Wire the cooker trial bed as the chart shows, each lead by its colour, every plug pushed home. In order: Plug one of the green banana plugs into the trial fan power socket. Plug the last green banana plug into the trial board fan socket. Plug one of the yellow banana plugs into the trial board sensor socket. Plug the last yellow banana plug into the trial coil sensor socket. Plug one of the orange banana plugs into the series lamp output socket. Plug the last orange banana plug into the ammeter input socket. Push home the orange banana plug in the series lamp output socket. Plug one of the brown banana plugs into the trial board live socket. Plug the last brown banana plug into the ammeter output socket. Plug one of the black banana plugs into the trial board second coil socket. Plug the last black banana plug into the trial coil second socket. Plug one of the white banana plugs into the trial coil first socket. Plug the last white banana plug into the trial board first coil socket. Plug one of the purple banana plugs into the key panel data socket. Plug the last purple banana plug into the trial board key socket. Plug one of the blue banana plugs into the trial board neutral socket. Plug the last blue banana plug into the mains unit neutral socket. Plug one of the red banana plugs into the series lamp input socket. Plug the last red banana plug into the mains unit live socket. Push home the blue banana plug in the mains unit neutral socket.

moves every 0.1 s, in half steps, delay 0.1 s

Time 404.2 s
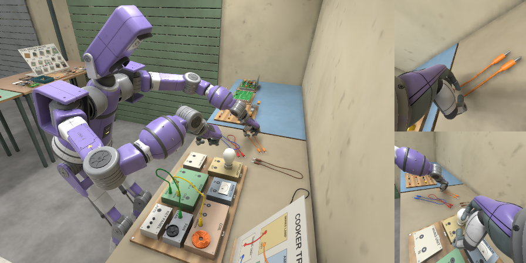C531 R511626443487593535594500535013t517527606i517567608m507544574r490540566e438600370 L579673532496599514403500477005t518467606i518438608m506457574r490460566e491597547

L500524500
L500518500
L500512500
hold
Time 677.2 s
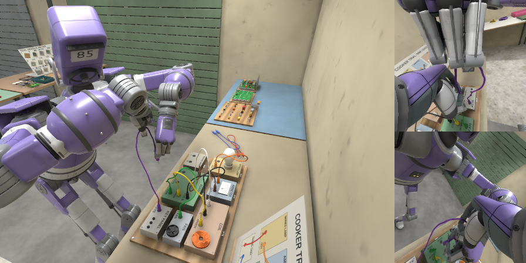C531 R459593406516598512482491598000t517540606i519550607m506545563r490543556e408571329 L466615405472596494479500598002t518466607i519444608m507455562r490457556e484574506

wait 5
Lt500493497i501506497
Lt500499500i500501500
Lt500501500i500499500
Lt500502500i500498500
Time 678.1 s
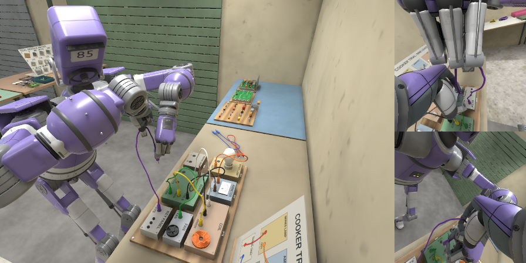C531 R459593406516598512482491598000t517540606i519550607m506545563r490543556e408571329 L466615405472596494479500598002t518466607i518444608m507455562r490457556e484574506

Lt500503500i500497500
Lt500506500i499492500m500501504r500502504
Lt500507500i499491500m500502507r500501505
Lt500504500m500501509r500501505
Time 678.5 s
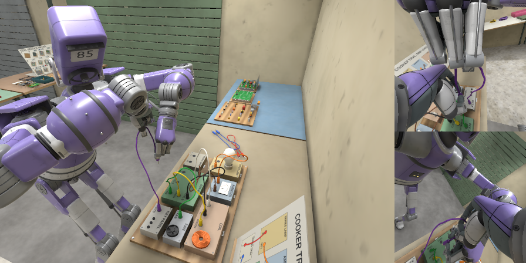C531 R459593406516598512482491598000t517540606i519550607m506545563r490543556e408571329 L466615405472596494479500598009t518471607i518438608m507456564r490458558e484574506

Lr500501505
Lm500500505r500501505
Lr500501504
Li500500499
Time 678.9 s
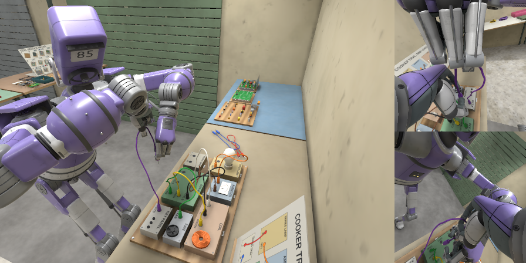C531 R459593406516598512482491598000t517540606i519550607m506545563r490543556e408571329 L466615405472596494479500598014t518474607i517433608m507457572r490459564e484574506

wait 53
Lt500496500i500503501
L502500501t500495500i500505501
hold
Lt500497500i501506500
